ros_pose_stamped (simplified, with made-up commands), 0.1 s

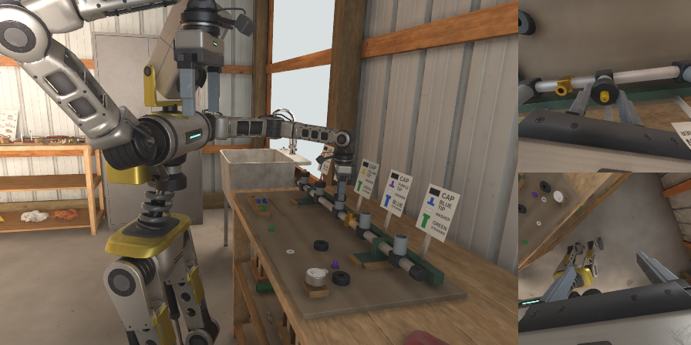R 256 -312 467, 0 0 -100, 0 -100 0, 110. L 534 335 134, 0 0 -100, -9 100 0, 45. Base. Camera 482 -897 499, -19 95 -23, 98 21 2
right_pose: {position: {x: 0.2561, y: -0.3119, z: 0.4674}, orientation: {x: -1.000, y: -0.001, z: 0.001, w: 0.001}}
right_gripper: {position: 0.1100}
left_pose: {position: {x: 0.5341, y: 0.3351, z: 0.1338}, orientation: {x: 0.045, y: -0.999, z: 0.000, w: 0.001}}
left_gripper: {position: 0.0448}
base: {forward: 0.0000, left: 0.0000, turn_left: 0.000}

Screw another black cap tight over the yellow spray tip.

right_pose: {position: {x: 0.2560, y: -0.3118, z: 0.4674}, orientation: {x: -1.000, y: 0.000, z: 0.001, w: 0.001}}
left_pose: {position: {x: 0.5341, y: 0.3351, z: 0.1348}, orientation: {x: 0.036, y: -0.999, z: 0.000, w: 0.001}}
left_gripper: {position: 0.0559}
base: {forward: -0.0003, left: 0.0000, turn_left: 0.001}
